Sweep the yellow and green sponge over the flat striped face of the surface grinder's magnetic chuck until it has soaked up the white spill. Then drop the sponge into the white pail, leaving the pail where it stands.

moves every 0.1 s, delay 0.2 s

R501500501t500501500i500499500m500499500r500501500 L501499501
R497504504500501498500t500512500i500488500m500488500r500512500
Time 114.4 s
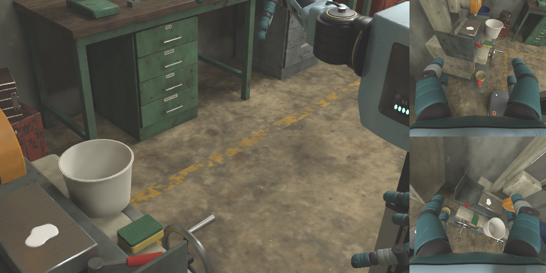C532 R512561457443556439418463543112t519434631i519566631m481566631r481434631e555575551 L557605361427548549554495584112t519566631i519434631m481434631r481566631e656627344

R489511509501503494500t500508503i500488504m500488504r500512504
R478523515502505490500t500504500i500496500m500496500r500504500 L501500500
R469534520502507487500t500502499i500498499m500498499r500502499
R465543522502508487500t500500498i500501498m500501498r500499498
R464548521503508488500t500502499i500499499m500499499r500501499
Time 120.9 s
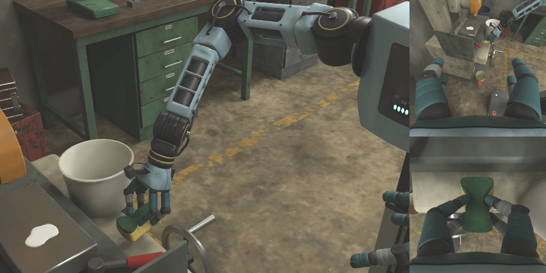C532 R464679461467590470432500574026t519478630i519520630m481524630r481475630e518588531 L557605361427548550554495584112t519566631i519434631m481434631r481566631e656626344

R474446494t500501500i500499500m500496499r500504499
R463455491i500499500m500496499r500504499
R454466490499500501500m500496499
R452478490i500498499m500496499r500505499
R457487491t500502499r500505499
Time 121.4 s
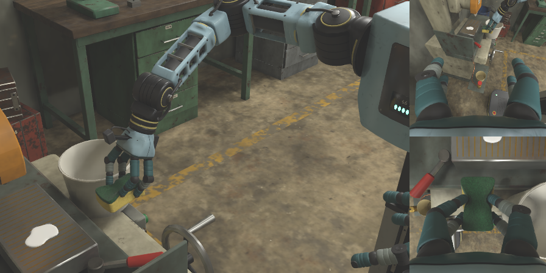C532 R451658458468590470432500573034t519476631i519526631m481528631r481471631e517586530 L557605361427548549554495584112t519566631i519434631m481434631r481566631e656626344

R470493494t500501500
hold
Ri500497500r500505500
Rm500495500
R501499501
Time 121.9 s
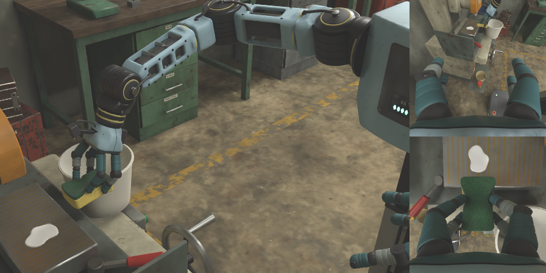C532 R439655456468590469432500573037t519474631i519527631m481530631r481470631e512588523 L557605361427548549554495584112t519566631i519434631m481434631r481566631e656626344

R501499500500500501500
Rm500494499
R501499500
hold
R497500496
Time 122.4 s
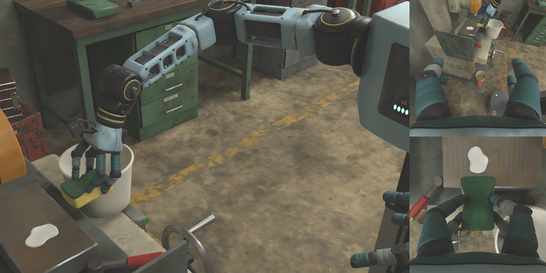C532 R439655456467589469432500573038t519474631i519528632m481531632r481469632e512588523 L557605361427548549554495584112t519566631i519434631m481434631r481566631e656626344

R489503489e489503483
R479505479e482504470
R470508471500500499500e479510457
R464509467e478513447
R463510465501500500500e480516439
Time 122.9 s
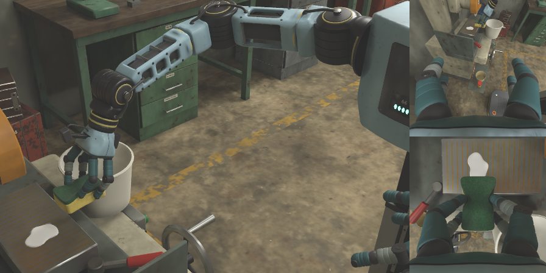C532 R432656450467589469432500573038t519474631i519528632m481531632r481469632e507590515 L557605361427548549554495584112t519566631i519434631m481434631r481566631e656626344

R467513468e484514438
R474517474501500501500
R483520482
R490521489
R495517494
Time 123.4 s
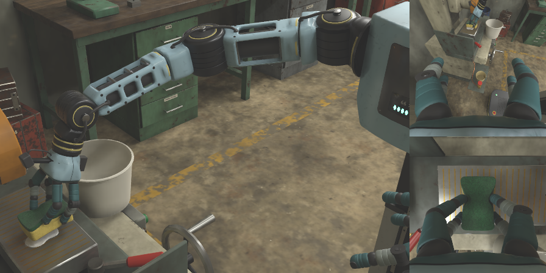C532 R418663437469590470432501573038t519474631i519528632m481531632r481469632e501596491 L557606361427548549554495584112t519566631i519434631m481434631r481566631e656627344

R499510497
R501504499
hold
hold
hold
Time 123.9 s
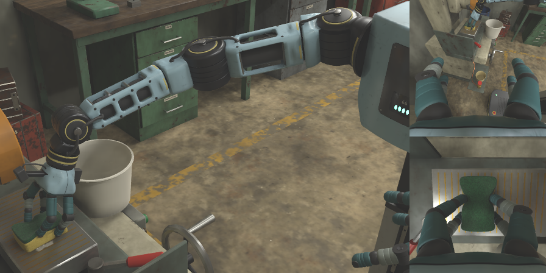C532 R417667436468590470432500573038t519474631i519528632m481531632r481469632e502599484 L557605361427548549554495584112t519566631i519434631m481434631r481566631e656627344

hold
R502501499
R503498499
R503492498
R507489495
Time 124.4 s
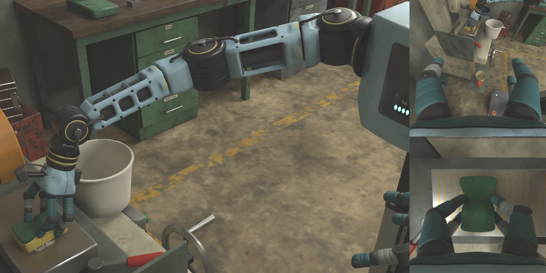C532 R417667435468590470432500573038t519474631i519528632m481531632r481469632e502599484 L557605361427548549554495584112t519566631i519434631m481434631r481566631e656627344

R513489489
R518493485
R519500483 L503499501
R516507486
R510511492
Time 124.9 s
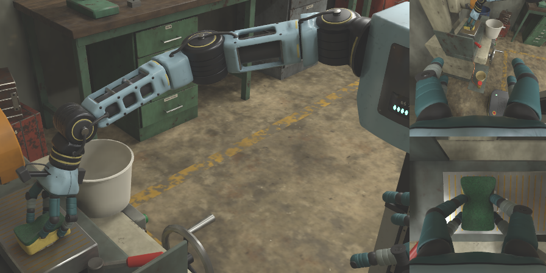C532 R421664431467590470432500573038t519474631i519528632m481531632r481469632e501596489 L557605361427548549554495584112t519566631i519434631m481434631r481566631e656627344

R505509497
R501505501
R498502504
R494502508
R490501512
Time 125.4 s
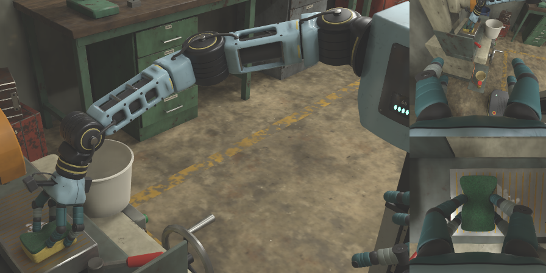C532 R423667429468590470432500573038t519474631i519529632m481531632r481469632e502598488 L557605361427548549554495584112t519566631i519434631m481434631r481566631e656626344

R487501515
R487501516
R488501516
R491497512
R495491509
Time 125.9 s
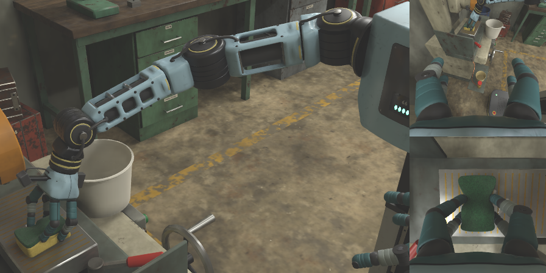C532 R418667434468590470432500573039t519474631i519528632m481531632r481469632e502599485 L557605361427548549554495584112t519566631i519434631m481434631r481566631e656627344

R496488507500505500500
R495489508500512500500
R493494510500517500500
R493500510500518500500
R494506508501515500500
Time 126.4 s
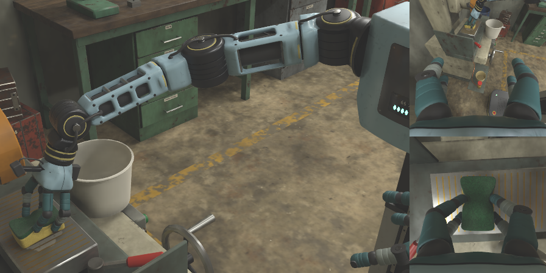C532 R415664438465590473440500580039t519474631i519528632m481531632r481469632e501597486 L557605361427548549554495584112t519566631i519434631m481434631r481566631e656627344

R497510505
R501510502501504501500
R503506500
R506502497500498501500
R509501492500494500500
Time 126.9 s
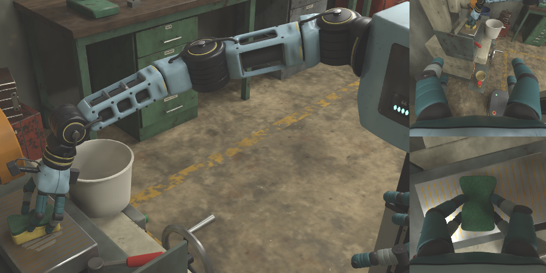C532 R413667440462590479452500587039t519474631i519529632m481531632r481469632e502598483 L557605361427548549554495584112t519566631i519434631m481434631r481566631e656626344

R513501488500489500500
R516501485500486499500r500505499
R517501484500485499500
R517500485500485499500
R515494490499489500500
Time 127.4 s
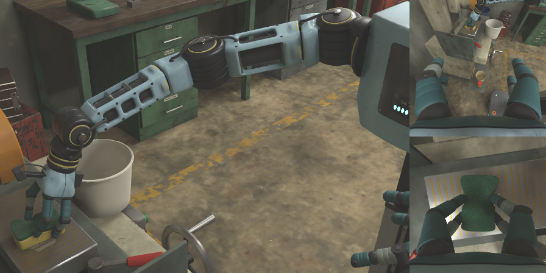C532 R417667435465590474440499580039t519474631i519529632m481531632r481470632e502598486 L557605361427548550554495584112t519566631i519434631m481434631r481566631e656627344

R513485497499493500500
R514477508
R519472520
R527472532
R532475540
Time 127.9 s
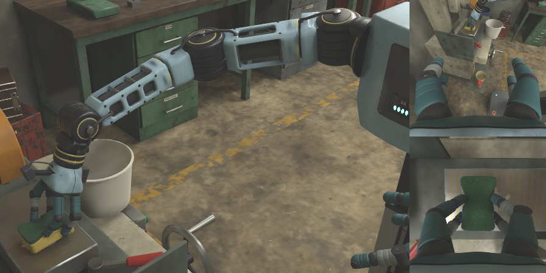C532 R423661435467590470432499573039t519474631i519529632m481531632r481469632e502595496 L557605361427548550554495584112t519566631i519434631m481434631r481566631e656627344

R535477544499500500500
R535480544
R532482540
R527485534
R519489523
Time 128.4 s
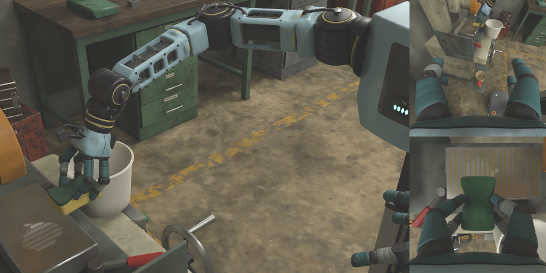C532 R436652452466589470432499574039t519474631i519529632m481531632r481469632e510588521 L557605361427548550554495584112t519566631i519434631m481434631r481566631e656627344

R511494512
hold
hold
hold
R502499502
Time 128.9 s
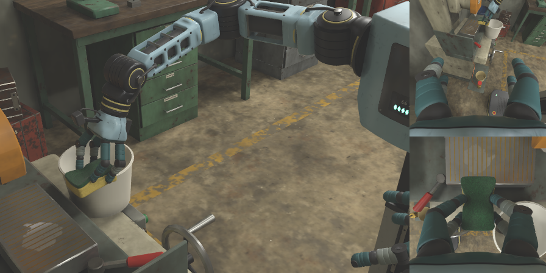C532 R441650458467589470432500573039t519474631i519529632m481531632r481469632e514586527 L557605361427548550554495584112t519566631i519434631m481434631r481566631e656626344

R502499513500504499500
R503500526501509498500
R503500542502515496500
R504501554504519494500
R504501560504521493500
